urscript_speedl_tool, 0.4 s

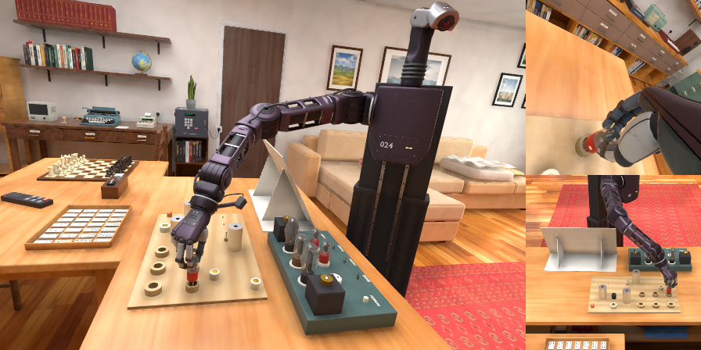R -125 381 559, 0 100 0, -41 0 -91, 17, tips 12 23 104, 20 51 106, 5 53 105, -8 35 48, -18 35 43. Base. Camera 1259, 2 28 96, 100 -8 0

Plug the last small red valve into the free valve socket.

speedl(in_tool([0.012, -0.014, -0.131, -0.01, 0.01, -0.05]), a=5)
rq_move(251)
set_thumb([0.000, 0.003, -0.001])
set_index([-0.001, -0.003, -0.003])
set_middle([0.000, -0.003, -0.002])
set_ring([-0.001, 0.002, -0.002])
set_little([0.000, 0.000, 0.000])
set_base([0.000, 0.000, 0.000])
